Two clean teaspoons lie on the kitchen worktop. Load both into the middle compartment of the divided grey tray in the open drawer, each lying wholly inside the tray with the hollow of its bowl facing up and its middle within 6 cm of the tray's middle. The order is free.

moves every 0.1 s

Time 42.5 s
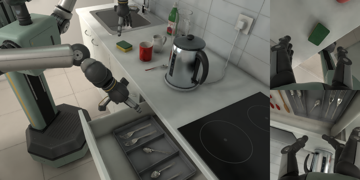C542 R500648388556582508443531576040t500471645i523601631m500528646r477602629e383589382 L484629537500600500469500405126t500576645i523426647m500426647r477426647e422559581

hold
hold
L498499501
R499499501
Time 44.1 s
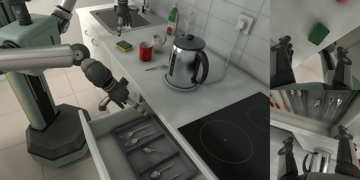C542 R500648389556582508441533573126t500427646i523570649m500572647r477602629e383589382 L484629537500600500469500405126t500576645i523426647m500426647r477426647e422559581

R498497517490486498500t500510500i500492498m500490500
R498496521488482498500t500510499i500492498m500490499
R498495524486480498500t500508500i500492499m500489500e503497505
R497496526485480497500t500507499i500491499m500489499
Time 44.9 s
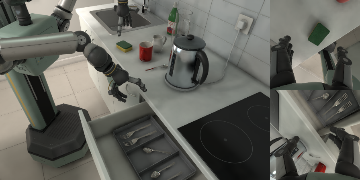C542 R499646409557582506418556513082t500445645i523547646m500545646r477602629e384582388 L484629537500600500469500405126t500576645i523426647m500426647r477426647e422559581

R501496530485480498500t500509500i500488500m500488500
R503496530485480498500t500509500i500488500m500488500
R505497530486480498500t500510500i500488500m500488500e513495517
R508497530486480498500t500510500i500488500m500488500e515497517
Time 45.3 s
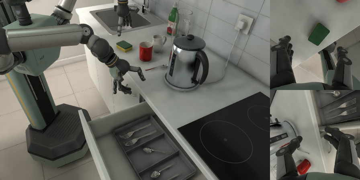C542 R501644423558581505422557474059t500455645i523533647m500531647r477602629e388578395 L484629537500600500469500405126t500576645i523426647m500426647r477426647e422559581

R510497530485480499500t500509500i500488500m500490500e517496521
R512498530485480499500t500510500i500495500m500495500e517494525
R514499529485480498500t500511500i500495500m500496500
R516499527485481498500t500512500m500498500
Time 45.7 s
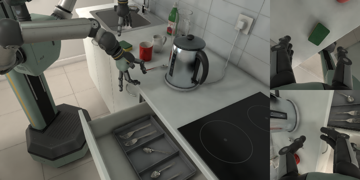C542 R507644436558581504437548439039t500465645i523524647m500522646r477602629e394575405 L484629537500600500469500405126t500576645i523426647m500426647r477426647e422559581

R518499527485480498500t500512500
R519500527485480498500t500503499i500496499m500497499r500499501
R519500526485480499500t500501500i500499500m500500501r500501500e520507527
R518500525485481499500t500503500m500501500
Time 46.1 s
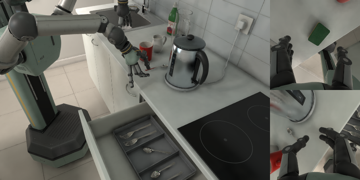C542 R516644448559581503460531414029t500473645i523520646m500520646r477603629e402575418 L484629537500600500469500405126t500576645i523426647m500426647r477426647e422559581

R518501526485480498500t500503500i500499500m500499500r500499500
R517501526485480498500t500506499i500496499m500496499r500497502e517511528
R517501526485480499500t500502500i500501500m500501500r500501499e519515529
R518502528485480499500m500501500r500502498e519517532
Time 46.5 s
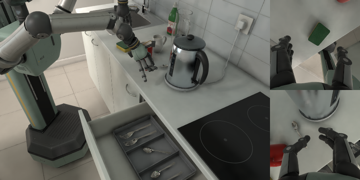C542 R524645460559581502490510401024t500477645i523518646m500519646r477598633e410579431 L484629537500600500469500405126t500576645i523426647m500426647r477426647e422559581

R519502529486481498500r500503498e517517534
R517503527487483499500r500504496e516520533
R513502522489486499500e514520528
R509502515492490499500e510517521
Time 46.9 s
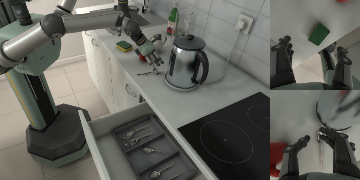C542 R532646471559580501516490402026t500477645i523521646m500520646r477601630e416587445 L484629537500600500469500405126t500576645i523426647m500426647r477426647e422559581

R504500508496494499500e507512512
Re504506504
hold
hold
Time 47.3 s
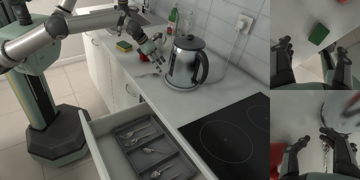C542 R534647474560580501521486403026t500477645i523521646m500520646r477602629e418589447 L484629537500600500469500405126t500576645i523426647m500426647r477426647e422559581

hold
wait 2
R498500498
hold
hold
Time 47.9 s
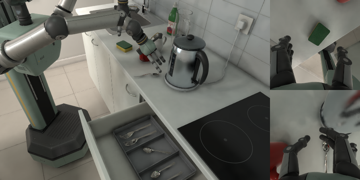C542 R534647473560580501521486403026t500477645i523521646m500520646r477602629e418589447 L484629537500600500469500405126t500576645i523426647m500426647r477426647e422559581

hold
R494501494500501499500t500501500
R488503487500501498500t500505499i500497500m500497500r500498502
R484505482500501498500t500501500i500501500m500500501r500501500
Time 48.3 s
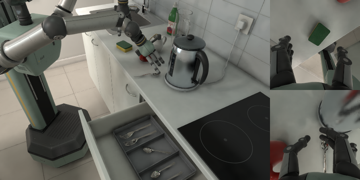C542 R532648471561579500519486403024t500478645i523521646m500520646r477602629e416587442 L484629537500600500469500405126t500576645i523426647m500426647r477426647e422559581

R482506480500501497500t500503499i500497499m500497499r500499501
R481508480500501497500t500500501i500499500m500501500r500501500
R481510480500501497500m500499500
R486512485t500502500m500498500r500499501
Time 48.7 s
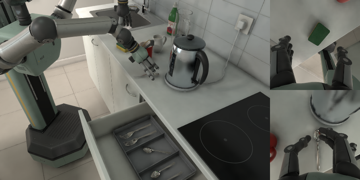C542 R524652462565576499517485403022t500479645i523519646m500519646r477603629e412583427 L484629537500600500469500405126t500576645i523426647m500426647r477426647e422559581

R492514491500500499500t500499500m500500501r500499500
R496514496t500499500m500501500r500501499
R498510499t500499500m500501500r500503497
R499506499
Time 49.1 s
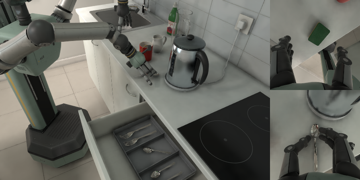C542 R522656460566575500517485403021t500480645i523519646m500519647r477600632e411584423 L484629537500600500469500405126t500576645i523426647m500426647r477426647e422559581

hold
hold
R497504498t500498501
Rt500499501i500499500m500498500r500502498
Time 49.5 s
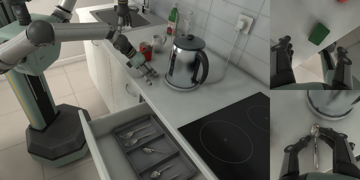C542 R522656460566575500517485403020t500481644i523519646m500519647r477600631e411584423 L484629537500600500469500405126t500576645i523426647m500426647r477426647e422559581

R496503498t500503501i500496500m500495500
hold
Rt500504500i500496500m500495500
Rt500505500i500496500m500495500r500503497
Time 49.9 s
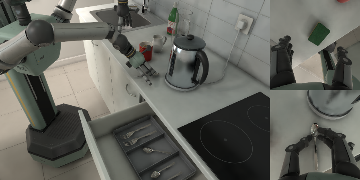C542 R522656460566575500517485403013t500483645i523515646m500514647r477599632e411584423 L484629537500600500469500405126t500576645i523426647m500426647r477426647e422559581

Rt500505500i500496500m500495500
Rt500505500i500496500m500495500
R499503497t500505500i500496500m500495500
Rt500505500i500496500m500494500
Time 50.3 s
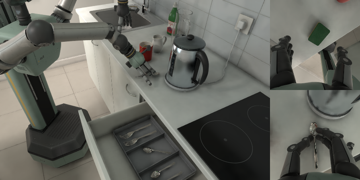C542 R522657460566575500517485403003t500487645i523510646m500509647r477599632e411584423 L484629537500600500469500405126t500576645i523426647m500426647r477426647e422559581

R499503498499501500500t500505500i500496500m500498500
Rt500499500i500495500m500500499
Rt500499500i500495500
Rt500504498i500499499m500494498r500503497
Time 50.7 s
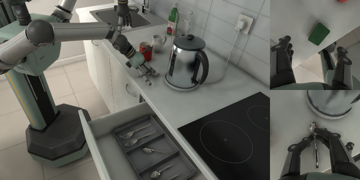C542 R522657460566575499516485403003t500488645i523505646m500509647r477599632e411584423 L484629537500600500469500405126t500576645i523426647m500426647r477426647e422559581

Rt500507497i500498498m500491497r500501499
R499502498t500510497i500497498m500490497r500497502
R499499498t500509497r500495504
R499494498r500495504
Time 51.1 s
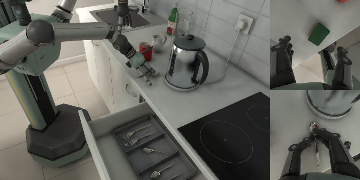C542 R522657460566575499516484403000t500491644i523503644m500509648r477593638e411584423 L484629537500600500469500405126t500576645i523426647m500426647r477426647e422559581

R499488499t500505498i500501500r500497502
R498484500t500502499i500503501m500491497
R498484500t500501500m500492497r500501499
R499486499t500502499r500501499
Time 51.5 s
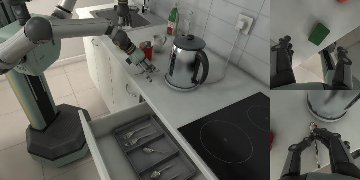C542 R522651460566575499516484403001t500490645i523505645m500508648r477591639e410582424 L484629537500600500469500405126t500576645i523426647m500426647r477426647e422559581

R499491499m500493497
Rr500499501
hold
hold
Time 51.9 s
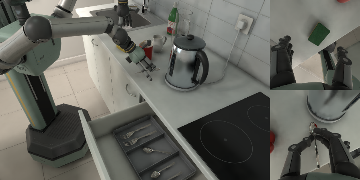C542 R522649460566576499516484403001t500489645i523505645m500508648r477591639e409581424 L484629537500600500469500405126t500576645i523426647m500426647r477426647e422559581

R493499487r500503498
R488498473500501501500
R483498461501503501500
R480498455501503502500e482495471
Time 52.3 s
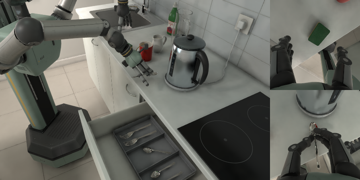C542 R516649447565576497514485402001t500489645i523505645m500508648r477594637e405579416 L484629537500600500469500405126t500576645i523426647m500426647r477426647e422559581

R480498453500503502500e480495471
R479497452500503501500e479497470
R479498452500503501500
R480498452501504502500
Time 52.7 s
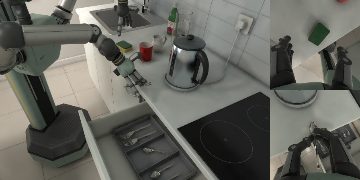C542 R508648426563578494509485402001t500489645i523505645m500508648r477594637e395577403 L484629537500600500469500405126t500576645i523426647m500426647r477426647e422559581

R481501451501504502500
R484503452500503501500e484512472
R489511452499503502500e490517475
R495519454499503502500
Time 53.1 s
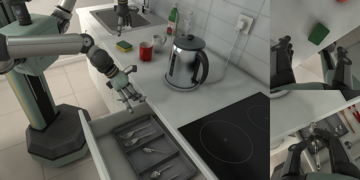C542 R502652405561579492505486401001t500489645i523505645m500508648r477594637e387582391 L484628537500600500469500405126t500576645i523426647m500426647r477426647e422559581

R504526460499503502500
R510532464498503502500
R514535469498503502500
R516537470498503502500
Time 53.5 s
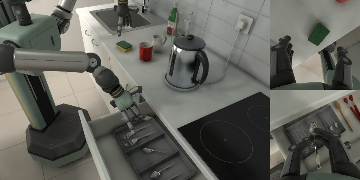C542 R507667389557581487501484401001t500489645i523505645m500508648r477594637e391590388 L484629537500600500469500405126t500576645i523426647m500426647r477426647e422559581

R516537472498502501500t500505498
R516537472498502501500i500499500m500492497r500499501
R516537472498502501500t500506497i500499499m500492496r500498502
R516538474497502501500t500507497i500498499m500491496r500497502
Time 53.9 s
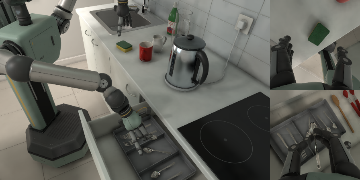C542 R514684376554582483499481402000t500490645i523504645m500508647r477592638e401601390 L484629537500600500469500405126t500576645i523426647m500426647r477426647e422559581

R515540478497502501500t500508497i500498499m500490496r500497502
R513541482498502501500r500498501
R508537490498502501500
R504527499m500489495r500501499
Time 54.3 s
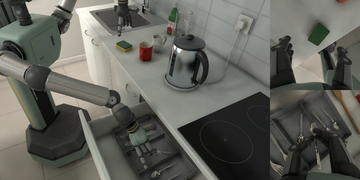C542 R520701369552583479497478403000t500491644i523503644m500508648r477585642e410615395 L484629537500600500469500405126t500576645i523426647m500426647r477426647e422559581

R501514502t500505498m500490495
Rt500502499i500502501m500492496r500504497
Ri500503501m500493497r500507495
Rr500508494
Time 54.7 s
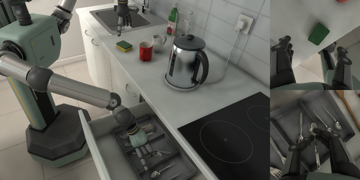C542 R520703370552583479496478403001t500490645i523505645m500508647r477585643e411618396 L484628537500600500469500405126t500576645i523426647m500426647r477426647e422559581

Rr500509494
hold
hold
R499499501
hold
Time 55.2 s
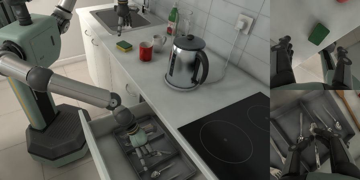C542 R520704370552583479496478403001t500490645i523506645m500508647r477591639e411618396 L484629537500600500469500405126t500576645i523426647m500426647r477426647e422559581

Rr500504497
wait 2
R501504502
R504509504500501500500
R505514505
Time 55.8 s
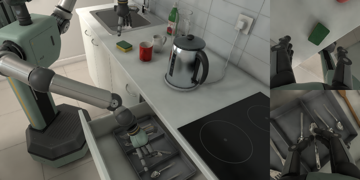C542 R521706371552583479496478403001t500490645i523506645m500508647r477593637e412620398 L484629537500600500469500405126t500576645i523426647m500426647r477426647e422559581

R504516504
R502515502
R500513501
R499510501
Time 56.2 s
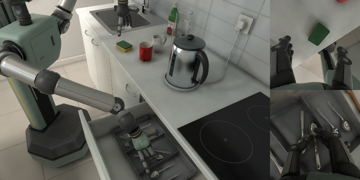C542 R523713372552583479496478403001t500490645i523506645m500508647r477593637e415625400 L484629537500600500469500405126t500576645i523426647m500426647r477426647e422559581

R498508501
hold
hold
Rr500501499
Ri500499500m500492497
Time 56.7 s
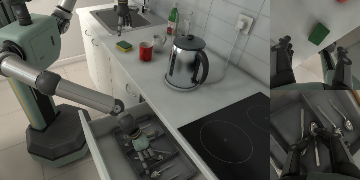C542 R523715372552583479496478403000t500490645i523506645m500508647r477592638e415627400 L484629537500600500469500405126t500576645i523426647m500426647r477426647e422559581

Rm500494498r500501499
Rt500501500m500498499r500502499
Rt500499500i500501500m500501500
Ri500502500
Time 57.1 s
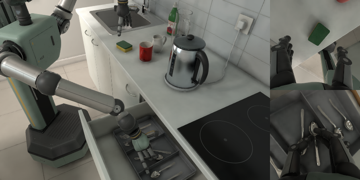C542 R523715372552583479496478403002t500490644i523505645m500509648r477592638e415627400 L484629537500600500469500405126t500576645i523426647m500426647r477426647e422559581

Rt500498500
Rt500498500i500502500m500500499
Rt500495500i500504500m500503499
Rt500492501i500506501m500507499r500503498
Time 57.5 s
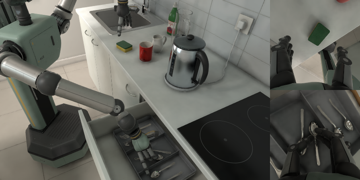C542 R523715372552583479496478403005t500489644i523509645m500511647r477593637e415627400 L484629537500600500469500405126t500576645i523426647m500426647r477426647e422559581

Rt500491501i500506501m500506499r500506495
Rt500490502i500505501m500503500r500507494
R499499501t500491502r500504496
R499493501t500492502m500499500r500507494
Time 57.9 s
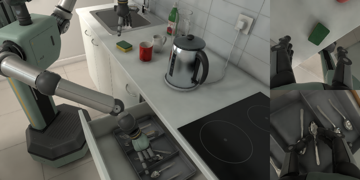C542 R523714372552583479496478403016t500482644i523514646m500516647r477596635e415627400 L484629537500600500469500405126t500576645i523426647m500426647r477426647e422559581

R499485501t500492502i500502500m500499500r500507494
R499471500t500498501
R497461500i500504500m500503500r500503497
R495453499t500502499
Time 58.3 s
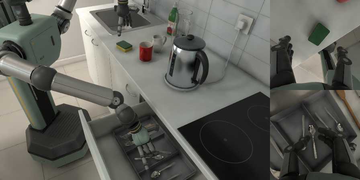C542 R522701372552583479496478403021t500478646i523517646m500516647r477602630e413619399 L484629537500600500469500405126t500576645i523426647m500426647r477426647e422559581

R493449497m500503500
R492448497t500498499i500504500m500505500r500502498
R492448497t500499500i500502500m500502500r500503497
R494448498t500496500i500505500m500505500
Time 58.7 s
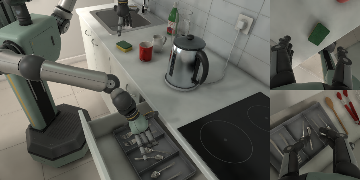C542 R519679370552582479495478403025t500478645i523520646m500520647r477600631e408605396 L484629537500600500469500405126t500576645i523426647m500426647r477426647e422559581

R495449499t500498500i500502500m500502500
R495450499t500495500i500505500m500505500
R495454499t500498500i500501500m500501500
R496462499t500496500i500504500m500504500
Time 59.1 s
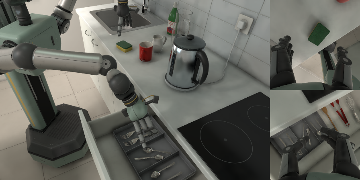C542 R518658369552582479496478403032t500474645i523524646m500524647r477600631e405595399 L484629537500600500469500405126t500576645i523426647m500426647r477426647e422559581

R497473499t500496500i500504500m500504500
R498485499
hold
R499499500
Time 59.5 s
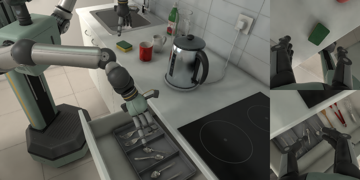C542 R517653369552583479496478403039t500471645i523528647m500528647r477600631e404592401 L484629537500600500469500405126t500576645i523426647m500426647r477426647e422559581

hold
hold
hold
hold
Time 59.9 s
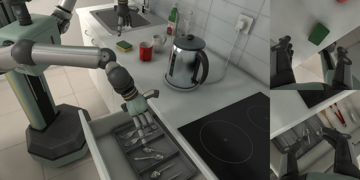C542 R518653369552583479496478403039t500471645i523528647m500528647r477600631e404592401 L484629537500600500469500405126t500576645i523426647m500426647r477426647e422559581

hold
hold
hold
hold
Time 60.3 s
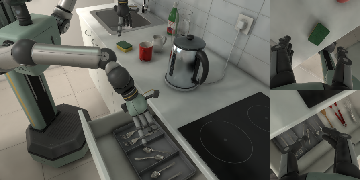C542 R518653369552583479496478403039t500471645i523528647m500528647r477600631e404592401 L484629537500600500469500405126t500576645i523426647m500426647r477426647e422559581

done
